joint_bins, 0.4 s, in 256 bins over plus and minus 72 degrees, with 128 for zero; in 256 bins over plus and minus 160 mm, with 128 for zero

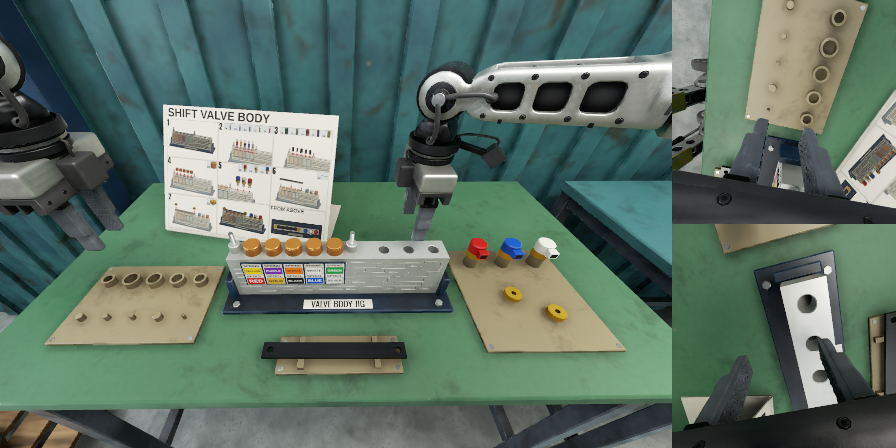R joints 111 43 -109 99 -76 83 -30, 460 -196 151, 1 1 -100, -99 13 0, 63. L joints 119 56 -110 102 -74 91 -54, 436 275 201, 1 0 -100, 99 -12 1, 30. Torso joints 439. Base. Head -8 40. Camera 124 -12 441, 76 -10 -64, -13 -99 0

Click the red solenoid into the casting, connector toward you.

127 149 121 127 122 126 106 146 128 128 128 128 128 128 128 71 127 128 128 128 128 128
